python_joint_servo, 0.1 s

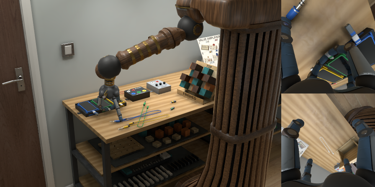R joints 100 83 -89 134 86 -96 -57, 411 -496 283, 0 0 -100, 0 100 0, 195, tips 0 -110 179, 109 0 179, 0 109 179, -109 0 179. L joints 86 74 -116 112 60 -68 -54, 524 480 23, 11 0 -99, -1 100 0, 11, tips 0 15 164, 137 -2 164, 0 -15 164, -133 0 167. Torso joints 405. Base. Camera -1158 1356 938, 77 -51 -39, -55 -83 -1
right.servo_j([1.750, 1.443, -1.546, 2.331, 1.495, -1.677, -0.994])
right.gripper.move(0.195)
right.move_thumb(0.000, -0.110, 0.179)
right.move_index(0.109, 0.000, 0.179)
right.move_middle(0.000, 0.109, 0.179)
right.move_ring(-0.109, 0.000, 0.179)
left.servo_j([1.506, 1.296, -2.032, 1.957, 1.052, -1.179, -0.948])
left.gripper.move(0.011)
left.move_thumb(0.000, 0.015, 0.164)
left.move_index(0.137, -0.002, 0.164)
left.move_middle(0.000, -0.015, 0.164)
left.move_ring(-0.133, 0.000, 0.167)
torso.move(0.405)
base.move(0.000, 0.000, 0.000)

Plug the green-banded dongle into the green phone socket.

left.servo_j([1.511, 1.293, -2.034, 1.961, 1.036, -1.167, -0.950])
left.gripper.move(0.000)
left.move_thumb(0.000, 0.012, 0.161)
left.move_index(0.133, 0.000, 0.167)
left.move_middle(0.000, -0.011, 0.161)
left.move_ring(-0.132, 0.000, 0.168)
